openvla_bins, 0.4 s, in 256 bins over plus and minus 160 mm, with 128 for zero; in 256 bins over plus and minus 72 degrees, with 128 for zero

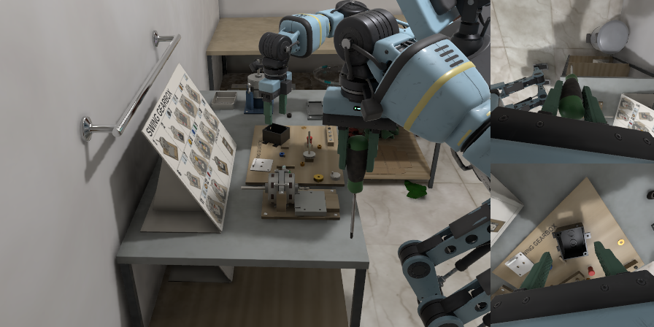R 90 -144 1474, 3 86 51, 55 -44 71, 72. L 183 -2 816, 5 86 50, -96 -10 26, 33. Base. Camera 721, -3 -86 -51

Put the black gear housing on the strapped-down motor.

130 150 141 128 129 129 168 128 128 128 128 128 128 0 128 128 128
